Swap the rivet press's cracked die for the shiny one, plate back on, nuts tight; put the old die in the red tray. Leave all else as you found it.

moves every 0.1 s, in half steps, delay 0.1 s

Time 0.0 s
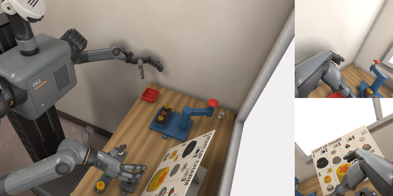C546 R498688356573545552559497419096t517487622i529606624m506607625r482607621e368689321 L517694490553543427416515448096t517513622i529394624m506393625r482393621e386701519

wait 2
Lr501511502
Lr504542495
Lr505563468
Lr504552450
Lr501525456
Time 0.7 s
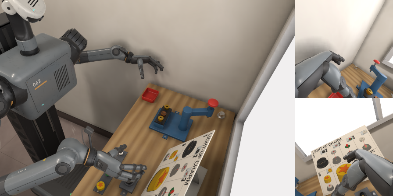C546 R498688356573545552559497419096t517487622i529606624m506607625r482607621e368689321 L517694490553543427416515448096t517513622i529394624m506393625r485421621e386701519

hold
Lr500501493
Lr500500495
L501498498r500499496
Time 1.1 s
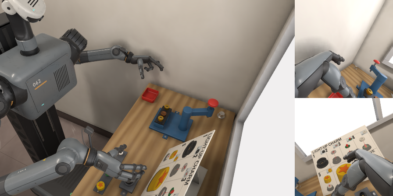C546 R498688356573545552559497419096t517487622i529606624m506607625r482607621e368689321 L517694490553543427416515448096t517513622i529394624m506393625r487460571e386701519

L502494494496500499500
L506488489488500498500e505502504
L509478482480500497500e510502508
L511470474472502496500e516504510
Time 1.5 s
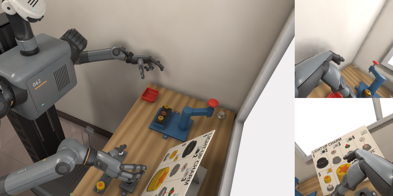C546 R498688356573545552559497419096t517487622i529606624m506607625r482607621e368689321 L518692489553540425416514448096t517513622i529394624m506393625r487460567e387701519

L514460467463502496500e520506509
L515454463455502497500e524508510
L516446459446504498500e530508512
L515440457439506498500e533510514
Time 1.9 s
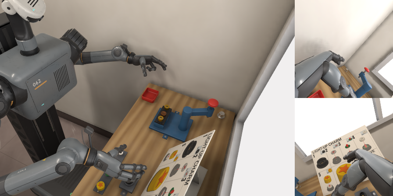C546 R498687356573545552559497419096t517487622i529606624m506607625r482607621e368689321 L521683482552517417415502447096t517513622i529394623m506393625r487460567e391702521

L515436457432508500500e537508515
L513434458427510504500e541508516
L512432460421514508500e547508517
L511432462414518510500e549508517
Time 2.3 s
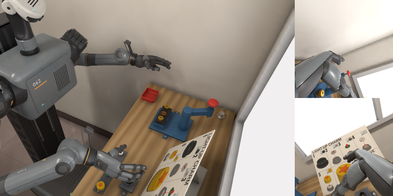C546 R498687356573545552559497419096t517487622i529606624m506607625r482607621e368689321 L524668473547476415413476458096t517513622i529394623m506393625r487460567e399704524

L510436465410520515500e554506517
L511444470408522521500e556506515
L512452472405526524500e558502516
L514462473403530528500e560498517
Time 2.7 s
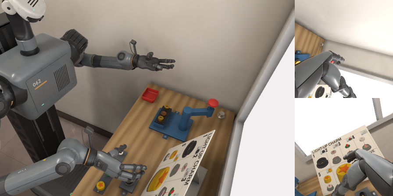C546 R498688356573545552559497419096t517487622i529606624m506607625r482607621e368689321 L526653466542432440414450496096t517513622i529394623m506393625r487460567e411705528

L517476474403532534500e562496516
L517486474403532536500e563494514
L519498471405534541500e563488514
L519510469407534542500e563484514
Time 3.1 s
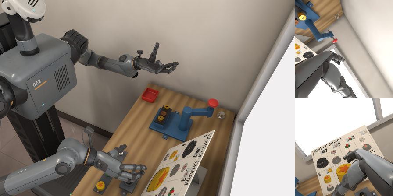C546 R498688356573545552559497419096t517487622i529606624m506607625r482607621e368689321 L529646462553416487433449554096t517513622i529394623m506393625r487460567e424705531

L518520466408532544500e564480512
L519530464411530547500e562478511
L515538463415526549500e560476510
L513544462420522548500e558472510
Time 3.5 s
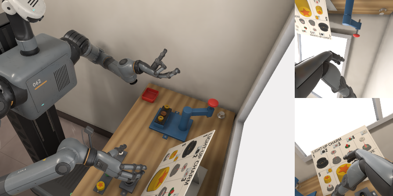C546 R498688356573545552559497419096t517487622i529606624m506607625r482607621e368689321 L534651456579442521463483591096t517513622i529394623m506393625r487460567e438701533

L511548463422518547500e554470508
L503504503497500501500
hold
hold
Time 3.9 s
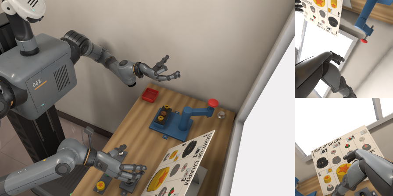C546 R498688356573545552559497419096t517487622i529606624m506607625r482607621e368689321 L535654454585455526469495595096t517513622i529394623m506393625r487460567e441700533

hold
hold
Le494510494
L500500500e477536469
L499500497e466556446
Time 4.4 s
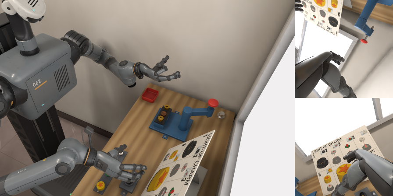C546 R498688356573545552559497419096t517487622i529606624m506607625r482607621e368689321 L536654454586455526469496595096t517513622i529394623m506393625r487460567e441701533

L499500497499502502500e462558434
L499500497e464552434
L499500497e466544433
Le469536436
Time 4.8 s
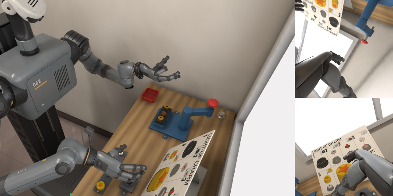C546 R498688356573545552559497419096t517487622i529606624m506607625r482607621e368689321 L536654454586456526469496595096t517513622i529394623m506393625r487460567e433713520

L501500498e472530439
L499500497e474524440
Le478520448
hold
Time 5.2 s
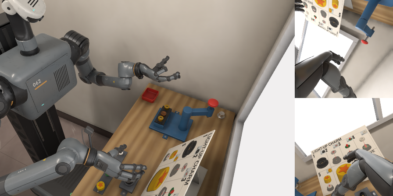C546 R498688356573545552559497419096t517487622i529606624m506607625r482607621e368689321 L536654454586456526469496595096t517513622i529394623m506393625r487460567e427719507

Le497504490
hold
hold
hold
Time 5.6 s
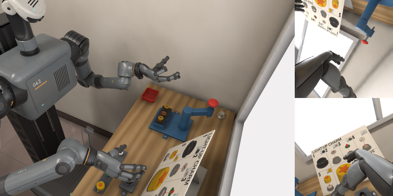C546 R498688356573545552559497419096t517487622i529606624m506607625r482607621e368689321 L535654454586456526469496595096t517513622i529394623m506393625r487460567e425721503

L504508499488500509500t500496501i500504501m500504500
L510516501476500519500t500490502i499509501m500510500
L518526502462498529500t500489501i499511501m500512500e513506475
L522534504451496538500t500488501i499512500m500512500e526504481
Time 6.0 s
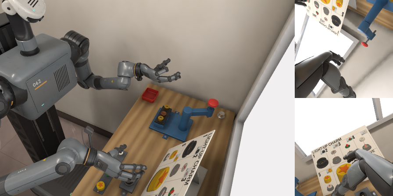C546 R498688356573545552559497419096t517487622i529606624m506607625r482607621e368689321 L537657455589467531469504595090t517506623i528401625m506400625r487460567e426722500

L523538506447494543500t500488500i499512500m500512500e534502487
L525536509445496542500t500488500i499511500m500512500e538502484
L526536509445496542500t500488500i499512500m500512500e539500484
L526538509445496542500t500489500i499511500m500512500e539498484
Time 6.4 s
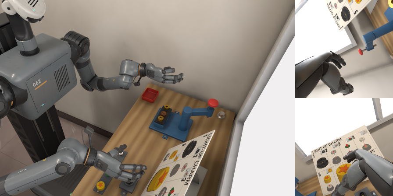C546 R498688356573545552559497419096t517487622i529606624m506607625r482607621e368689321 L543666457592510538461531587061t517492624i527416625m506415625r487460567e432722497

L526536509447496543500t500495500i500502500m500502500r500500499e538498477
L528538510447496543500t501479497i499509499m500509498r500500497e541496487
L530538512445494542500t500499500i500502500m500502500r500501500e539496484
L529538514445494542500t500494499i500506499m500505499r500501500e536496477
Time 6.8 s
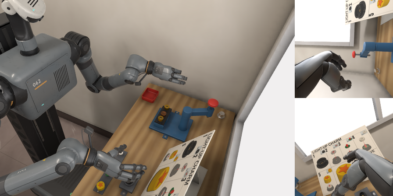C546 R498688356573545552559497419096t517487622i529606624m506607625r482607621e368689321 L549676458581551528446548569036t518477623i526425624m506424624r487459565e440722493

L530538512445496542500t499507501i500498500m500499501r500500501e535492491
L529540514447496541500e534492495
L528538516450496540500
L527536514451496538500
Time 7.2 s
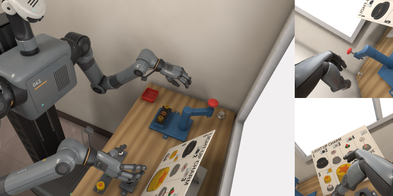C546 R498688356573545552559497419096t517487622i529606624m506607625r482607621e368689321 L555686461560580503428552546040t517481624i526425624m506425625r487460566e448720490

L520528509462498529500e521492495
L513518507477498517500e513494507
L505508504491498507500
L502502501497500503500
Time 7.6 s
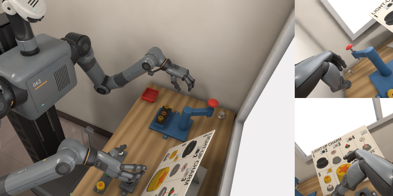C546 R498688356573545552559497419096t517487622i529606624m506607625r482607621e368689321 L558691462544588483418547533041t517482624i526425624m506425625r487460566e452719488

L500500500500500500500
hold
hold
L522506499501498503500
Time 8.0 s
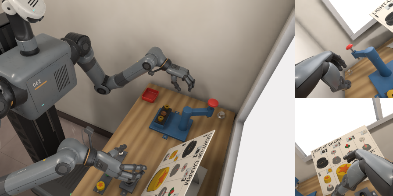C546 R498688356573545552559497419096t517487622i529606624m506607625r482607621e368689321 L558691462544588483418547533041t517482624i526425624m506425625r487460566e453719488

L545512499502498505500
L573520496504496508500
L594528497504494512500
L601532495504494512500
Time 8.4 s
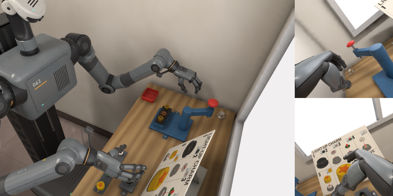C546 R498688356573545552559497419096t517487622i529606624m506607625r482607621e368689321 L570695462539591485415542532041t517482624i526425624m506425625r487460566e459717487

L602532493505494510500
L598536488507494511500
L595538483506496513500
L591544477504500512500
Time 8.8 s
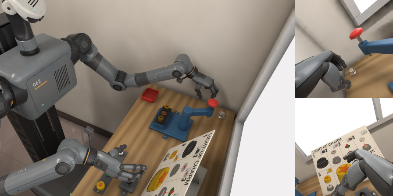C546 R498688356573545552559497419096t517487622i529606624m506607625r482607621e368689321 L591702460531595490410532530041t517482624i526425624m506425625r487460566e475707484

L585544475505500510500
L572540476504500508500
L558530480504500506500
L539520486503500503500
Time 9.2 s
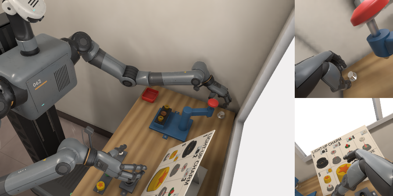C546 R498688356573545552559497419096t517487622i529606624m506607625r482607621e368689321 L608712455522597492408523531041t517482624i526425624m506425625r487460566e489693478

L524510492501500503500
L511506498
hold
hold
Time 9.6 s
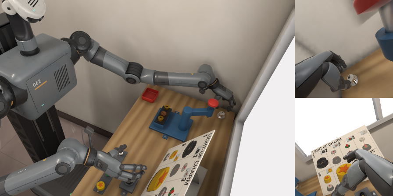C546 R498688356573545552559497419096t517487622i529606624m506607625r482607621e368689321 L613714454520598493407521531041t517482624i526425624m506425625r487460566e494685474

hold
L507516498502500501500
L516530497
L516536497501500503500
L509534499
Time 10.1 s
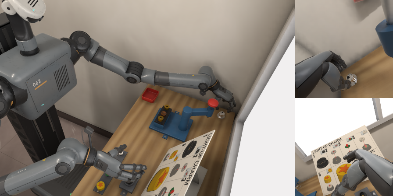C546 R498687356573545552559497419096t517487622i529606624m506607625r482607621e368689321 L614717453520598494407521531041t517482624i526425624m506425625r487460566e495682473

L502530501
L499526502
L500520500
L501512498
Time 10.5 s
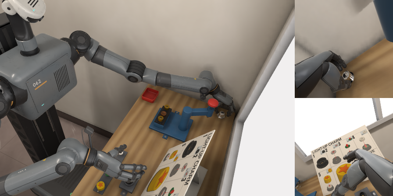C546 R498688356573545552559497419096t517487622i529606624m506607625r482607621e368689321 L615724453519598494407520531041t517482624i526425624m506425625r487460566e496680472

hold
L500500500
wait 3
Lt500496500i500502500m500503500
Lt500490500i499508500m500509500
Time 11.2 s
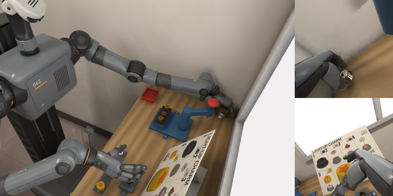C546 R498688356573545552559497419096t517487622i529606624m506607625r482607621e368689321 L616726453519598494407520531041t517482624i526425624m506425625r487460566e496679471

Lt500487500i499511500m500512500
Lt500496500i499508500m500504500
Lt501498499i500498500m500498499
Lt501492497i500499499m500500498r500500498
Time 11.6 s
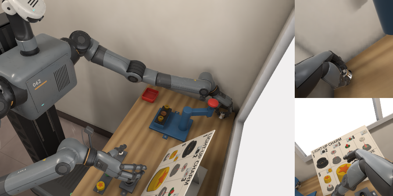C546 R498688356573545552559497419096t517487622i529606624m506607625r482607621e368689321 L615725453519598494407520531023t517473624i525433625m506434625r487460566e496679471

Lt502486496i500502499m500504498r500500497
hold
L500496500t501487497i499508498m500508498r500500497
L497484501i499509498m500508498r500500497
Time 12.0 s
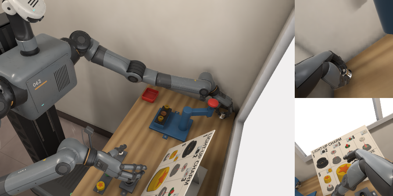C546 R498688356573545552559497419096t517487622i529606624m506607625r482607621e368689321 L616726453519598494407520531021t517469622i526431624m506433624r487460564e496679471

L493470502m500508498
L479456505t501486496i499509498m500508498r500500497
L463448510t501484495
L442456520499500497500t501483494i499509498m500508497r500499497
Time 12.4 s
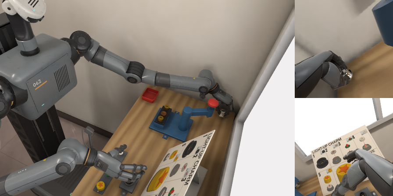C546 R498688356573545552559497419096t517487622i529606624m506607625r482607621e368689321 L614720454519598494407520531020t517470623i525433624m506435624r487460561e494684474

L424470524
L409484530498502499500t502483495r500499498
L405488528498502499500
L403496528
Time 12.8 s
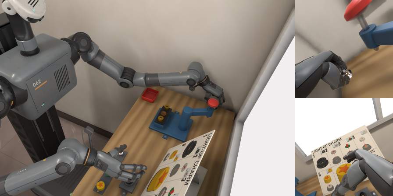C546 R498688356573545552559497419096t517487622i529606624m506607625r482607621e368689321 L599713459521598493408522531020t517470623i525433624m506435624r487459558e483700481

L403498528r500499499e429556520
L403502528499502502500
L404504526
L405506524
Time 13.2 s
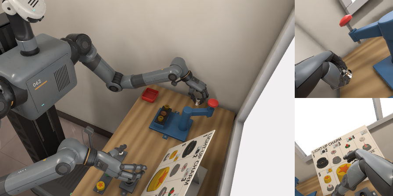C546 R498688356573545552559497419096t517487622i529606624m506607625r482607621e368689321 L578713465522597493408523532020t517470623i525433624m506435624r486458556e468712486

L404508526501502503500
L409512525501502504500
L417516520
L442522514
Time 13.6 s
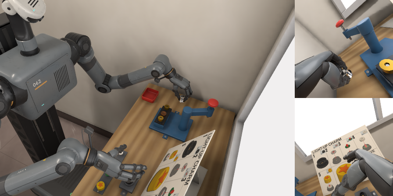C546 R498688356573545552559497419096t517487622i529606624m506607625r482607621e368689321 L558714470521598494408522533020t517470623i525433624m506435624r486458556e451719491

L468526508501502504500e462506516
L484522503e481498525
L491516501e490498524
L496508501e495500513
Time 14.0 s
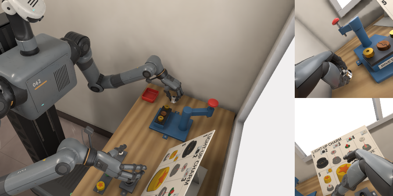C546 R498688356573545552559497419096t517487622i529606624m506607625r482607621e368689321 L549719472519598494408520534020t517470623i525433624m506435624r486458556e442721494

Le501498504
hold
hold
L500510500503498510500
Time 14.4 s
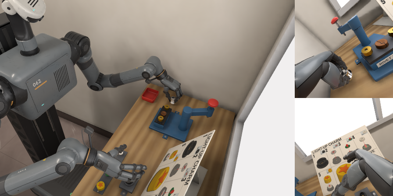C546 R498687356573545552559497419096t517487622i529606624m506607625r482607621e368689321 L549720472519598494408520534020t517470623i525433624m506435624r486458556e442721496

L502520501507498517500
L503520499505500517500
L502518501504500512500
L500512500
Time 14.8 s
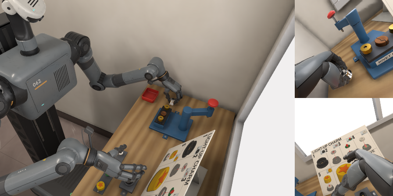C546 R498688356573545552559497419096t517487622i529606624m506607625r482607621e368689321 L549724472509599496406510533020t517470623i525433624m506435624r486458556e445720496

L500508500501500503500
hold
hold
hold
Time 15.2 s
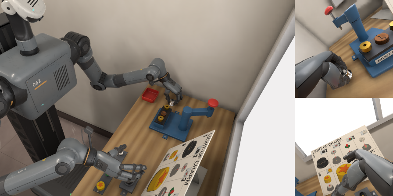C546 R498688356573545552559497419096t517487622i529606624m506607625r482607621e368689321 L549725472507600498406507533020t517470623i525433624m506435624r486458556e446720496

Lt502491498i500504499m500504499
Lt500499500i500499500m500500501
Lt500501500m500499500
Lt500501500i500498500m500498500
Lt500501499i500498500m500497499
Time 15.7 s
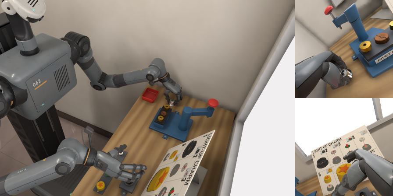C546 R498688356573545552559497419096t517487622i529606624m506607625r482607621e368689321 L549726472507600498406507533023t517472624i525432624m506434624r486458556e446720496

Lt500502500i500497500m500497500
Lt500509500i501493500m500492500r500501504
Lr500502506
Li500497500m500495501r500502508
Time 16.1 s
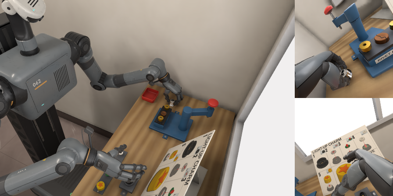C546 R498688356573545552559497419096t517487622i529606624m506607625r482607621e368689321 L549726472506600498406507533030t517475623i526428624m506430624r487458557e446720496

Li500499500
L500498500r500500504
hold
L500496500r500500502
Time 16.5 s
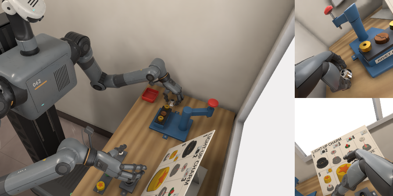C546 R498688356573545552559497419096t517487622i529606624m506607625r482607621e368689321 L549726472506600498406507533040t517482623i526425624m506425625r487460565e446720496

L500496500
L500496500
hold
hold
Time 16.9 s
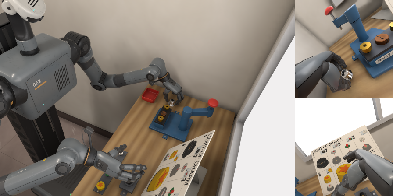C546 R498688356573545552559497419096t517487622i529606624m506607625r482607621e368689321 L549725472506600498406507533041t517482623i526425624m506425625r487460567e446720496

hold
R500496500 L500496500
R500486500e500486500 L500486500e500486500
R500472500e500472500 L500472500e500470500
R500458500e500460500 L498458499e500460500
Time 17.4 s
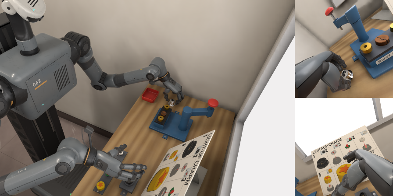C546 R498686356573545552559497419096t517487622i529606624m506607625r482607621e368688321 L549724472506600498406507533041t517482623i526425624m506425625r487460567e447719496

R497450501e503454499 L498448499e504456501
R500448500e501454498 L500448500e504456501
R500452500e501456498 L500454500e502456501
R500458500e500458500 L500458500e500458500
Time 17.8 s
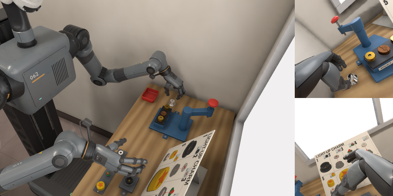C546 R498676356573545552559497419096t517487622i529606624m506607625r482607621e368679321 L549713472507600498406507533041t517482623i526425624m506425625r487460567e447710496

R500460500e500458500 L500460500e500458500
R500460500e500458500 L499458502e500458500
R500458500e500458500 L499458502e500458500
R500460500e500458500 L500460500e500458500
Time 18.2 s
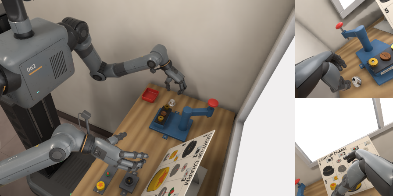C546 R498667356573545552559497419096t517487622i529606624m506607625r482607621e368670321 L549704472506600498406507533041t517482623i526425624m506425625r487460567e447701496

R500458500e500458500 L500460500e500458500
R500462500e497460501 L500464500e498458499
R500474500e496466505 L500474500e494462500
R500490500
